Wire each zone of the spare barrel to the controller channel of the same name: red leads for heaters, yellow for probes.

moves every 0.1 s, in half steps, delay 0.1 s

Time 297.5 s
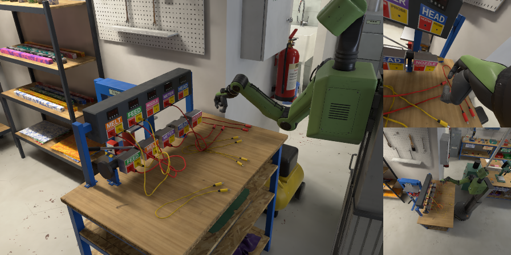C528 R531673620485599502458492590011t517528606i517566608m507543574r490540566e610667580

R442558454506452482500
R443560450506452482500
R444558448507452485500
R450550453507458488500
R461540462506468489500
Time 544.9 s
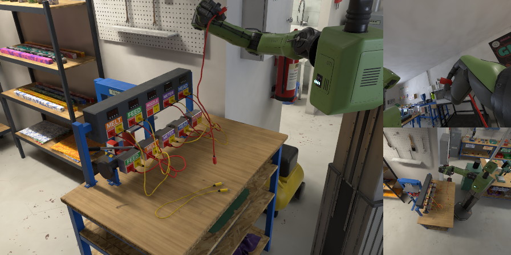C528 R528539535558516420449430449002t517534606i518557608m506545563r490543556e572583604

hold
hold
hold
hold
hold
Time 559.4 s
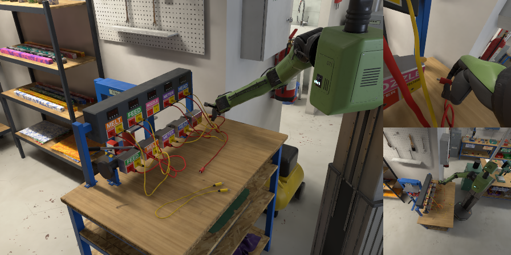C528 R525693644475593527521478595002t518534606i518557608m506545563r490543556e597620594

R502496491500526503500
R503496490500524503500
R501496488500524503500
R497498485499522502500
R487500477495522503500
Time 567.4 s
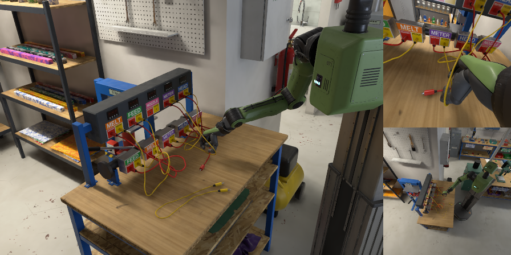C528 R513694560476594474440506580013t517527606i517568607m506543574r490540566e611637576

R477534464501464521500
R481526472502472520500
R490514484501484511500t499497500
R495506493502494504500
Rt498494501i500500501
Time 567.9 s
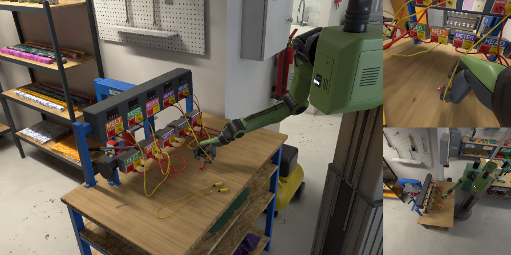C528 R508703550469588465417493555010t519530606i517568607m506543574r490540566e613641570

Rt498493502
Rt497491502
hold
Rt498490502
Rt498489502
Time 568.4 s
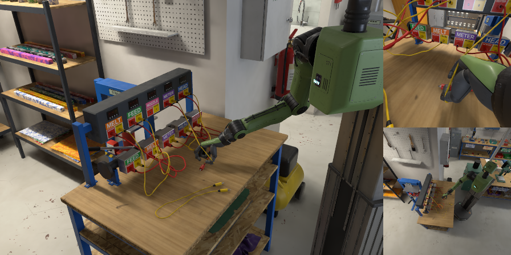C528 R509703549469588463417493555010t517530605i517568608m506543574r490540566e614641570

Rt499492502i500498499
Rt500498500i501494498m500500498r500500498
Rt501502499i502491496m500500497r500500497
Rt500503498i502490495m500500497
Rt499500500i501494498m500500497r500500497
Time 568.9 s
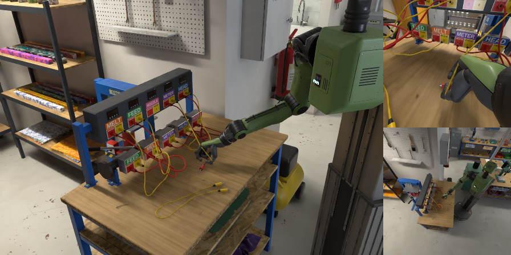C528 R510703548469588463417494555005t518534604i518565607m506543573r490540565e614641570

Rt499497502i500497501m500500497r500500497
Rm500500497
Rt499495504i500499502m500500497r500500497
Rm500500497
R486498512506500499500m500501498r500501499
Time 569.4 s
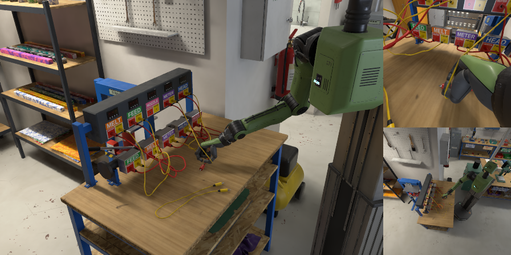C528 R509703548469588464417493555000t519539603i519558606m506543568r490540561e613641570

R478494521510502497500i500499501m500501501r500501501
R470490532512506494500m500500503r500500502
R465488539513508493500r500500503
R466486540513508493500i500499500m500500503
R473488537512508491500i500502500m500500506r500499505
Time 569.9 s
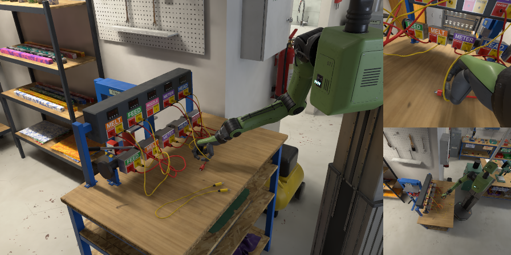C528 R505702553471591470418492557000t518535606i519557608m506544569r490541561e609641570

R481490528508506493500t499492501i498511500
R490494515504504498500t499491502m500500502
Ri499508500m500500501
Rt500497500
R500500500
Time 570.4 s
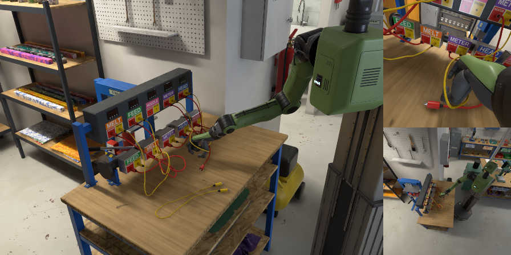C528 R501700559474594477420492560012t517528607i517566608m506543574r490540566e604640572

R500498500
R503488500503498500500
R506476502506498499500
R509466502508496499500
R509460502508496499500
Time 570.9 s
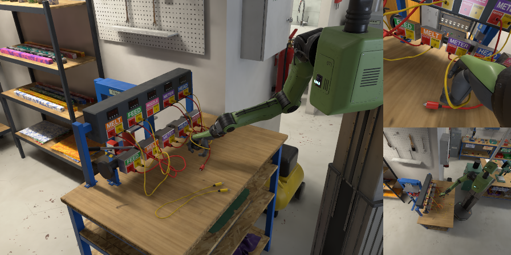C528 R501699559474594478420491559014t517526607i517568608m506543574r490540566e604639573

R509456502508496499500
R509456502508498499500
R507456501508498499500
R506456499508498499500
R506456499508500499500
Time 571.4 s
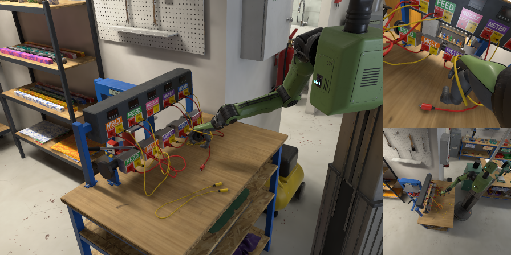C528 R503688561475596485418488556014t517526607i517568608m506543574r490540566e605635579

R506456499508500499500
R507456501508502499500
R508458499507502498500
R508462499506502499500
R508466499504502501500
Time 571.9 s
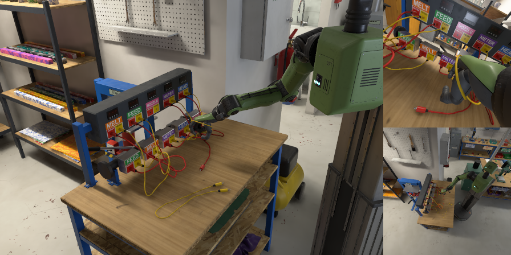C528 R505676561476597492418485555013t517527607i517568608m506543574r490540566e604630584

R507476498
Rt499497500
R504492498
hold
R499500502501500498500
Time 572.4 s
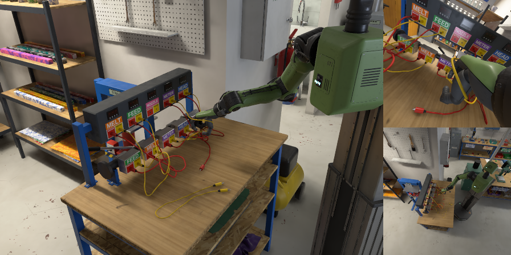C528 R506671561476597495419483556014t517526606i517568608m506543574r490540566e603629586

hold
hold
R497482510506502499500
R491466521510504500500
R487452530516506500500t500500499
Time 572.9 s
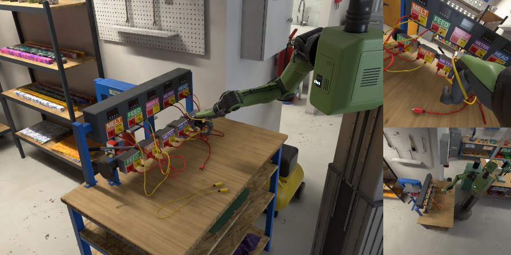C528 R506670562477597497419482556014t517526607i517568608m506543574r490540566e603628587

R489446534517508498500
R489442534518510499500
R491442534517510501500
R493440532517510501500
R495438529516510502500t499498501
